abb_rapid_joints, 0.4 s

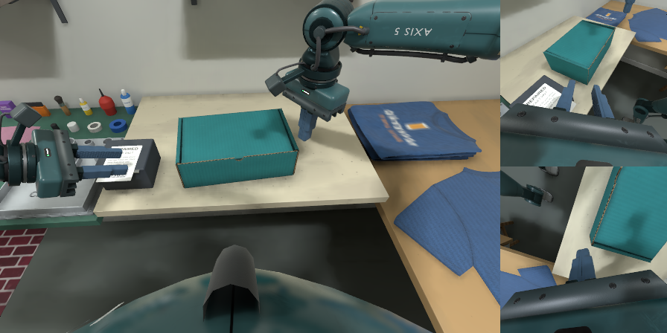R joints 105 32 -106 92 -78 82 -69, 495 -140 165, 0 0 -100, 81 59 0, 0. L joints 17 80 -28 119 -67 34 -57, 444 236 154, 47 -71 -52, -88 -44 -20, 32. Torso joints 432. Base. Head -3 48. Camera 108 -4 498, 67 -4 -74, -5 -100 0
T_ROB_R: MoveAbsJ [104.9,32.2,-106.1,91.6,-77.6,81.9,-69.5], vmax, fine, tool0;
T_ROB_R: g_MoveTo 0.0;
T_ROB_L: MoveAbsJ [17.2,79.9,-28.3,119.0,-67.4,34.3,-57.0], vmax, fine, tool0;
T_ROB_L: g_MoveTo 32.1;
Set_torso [431.5];
Set_base [0.0,0.0,0.0];
Set_head [-3.1,48.0];

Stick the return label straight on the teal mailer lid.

T_ROB_R: g_MoveTo 4.4;
T_ROB_L: MoveAbsJ [13.5,87.2,-31.0,124.4,-72.2,20.2,-37.3], vmax, fine, tool0;
Set_base [0.1,0.0,0.0];
